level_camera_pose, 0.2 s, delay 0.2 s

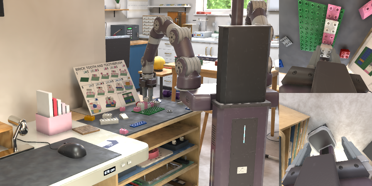R 613 463 2108, 0 100 -1, 99 0 -17, 94. L 47 529 2132, 0 100 0, -79 1 61, 31. Base. Camera 1319, 0 23 97, 100 0 0
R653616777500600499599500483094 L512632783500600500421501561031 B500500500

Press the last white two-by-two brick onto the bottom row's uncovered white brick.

L512636783500600500421500561021
